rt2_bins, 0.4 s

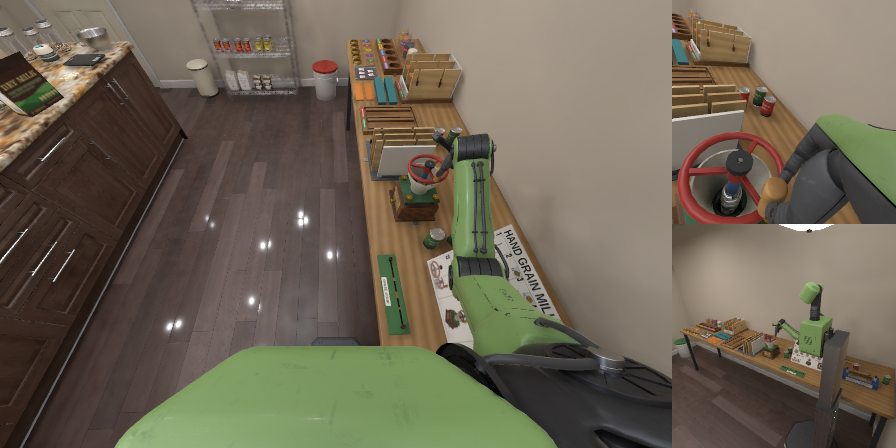R 650 -348 280, 21 14 -97, 65 -76 3, 12, tips 16 27 124, 15 63 125, 6 45 62, -10 43 56. Base. Head 0 58. Camera 117 -1 803, 53 0 -85, 0 -100 0

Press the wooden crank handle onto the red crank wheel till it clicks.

0 127 133 128 128 128 131 255 128 128 128 128 128 128 128 128 128 128 128 128 128 128 128 128 128
